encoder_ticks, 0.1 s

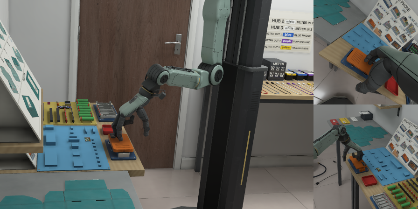R joints -14 -10 111 -15 -77 32, 467 66 65, -14 5 -99, 94 -31 -15, 86, tips 20 4 149, 31 109 150, 8 110 150, -13 49 80. Torso joints 777. Camera 1319 1510 705, -53 -80 -29, -85 53 9
1889,1933,3316,1877,1170,2414,86,20,4,149,31,109,150,8,110,150,-13,49,80,777

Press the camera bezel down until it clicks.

1903,1929,3324,1890,1174,2402,85,20,4,149,31,108,150,8,109,150,-13,49,80,777
